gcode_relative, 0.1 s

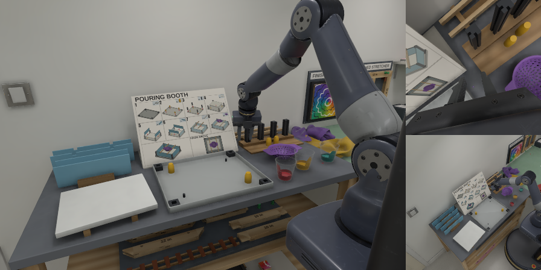R 622 23 81, 31 -12 -94, -36 -93 0, 36. Base. Camera -234 516 443, 89 -31 -34, -35 -94 -4

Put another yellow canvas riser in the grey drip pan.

G91 G1 X3.2 Y-24.2 Z-0.3 A-0.3 B-0.1 C-1.5 S35.9
